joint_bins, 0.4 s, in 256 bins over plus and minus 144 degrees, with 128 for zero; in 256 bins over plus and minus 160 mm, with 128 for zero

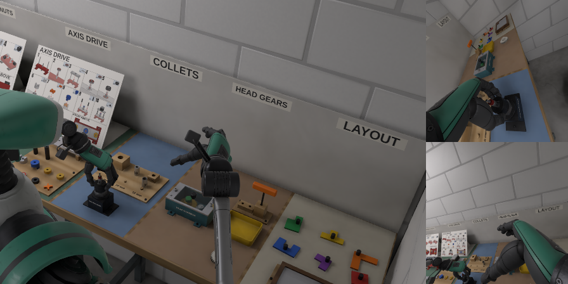R joints 54 57 -33 124 -93 46 -123, 432 -43 483, -4 85 -52, 94 21 27, 96, tips 15 -12 123, 21 106 124, 4 106 125, -13 107 122, -28 104 102. L joints 43 87 -69 104 107 -33 -44, 406 363 93, 0 1 -100, -72 70 1, 32, tips 14 -24 124, 24 -71 126, 6 -70 125, -10 -42 56, -22 -41 51. Torso joints 394. Base. Camera -178 -760 1148, 57 60 -57, 77 -63 10

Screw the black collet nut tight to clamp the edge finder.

128 128 128 128 128 128 128 255 128 128 128 128 128 128 128 128 128 128 128 128 128 128 128 136 116 127 112 136 99 90 45 128 128 128 128 128 128 128 128 128 128 128 128 128 128 128 128 128 128 128
